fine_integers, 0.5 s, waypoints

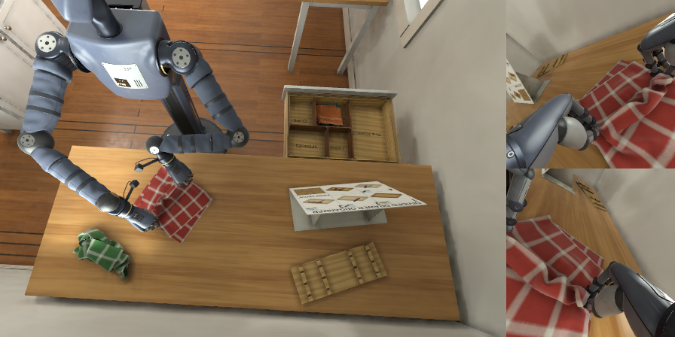R 602 72 165, -3 5 -100, 52 86 3, 1, tips 16 34 125, 21 50 125, 4 52 126, -13 47 121, -27 49 109. L 443 176 200, 5 -2 -100, -70 -72 -2, 0, tips 15 -36 124, 22 -48 125, 4 -47 125, -13 -47 122, -28 -49 109. Base. Camera 681 488 1202, -30 0 -95, -5 100 1
60243,7226,16488,-8302,-29860,-591,132,1573,3448,12520,2108,4995,12540,380,5165,12574,-1278,4702,12124,-2721,4891,10944,44279,17566,20038,-29097,11793,-758,0,1526,-3581,12418,2193,-4792,12491,447,-4741,12491,-1260,-4680,12158,-2778,-4899,10926,0,0,0

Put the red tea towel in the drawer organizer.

60194,7181,19171,-8300,-29857,-562,0,1669,5504,11834,2008,3995,12143,451,4623,12331,-1275,4683,12114,-2726,4884,10944,44306,17551,20038,-29097,11793,-752,53,1615,-5184,11828,2009,-3837,12167,422,-4445,12324,-1265,-4698,12167,-2774,-4946,10922,-2,1,1
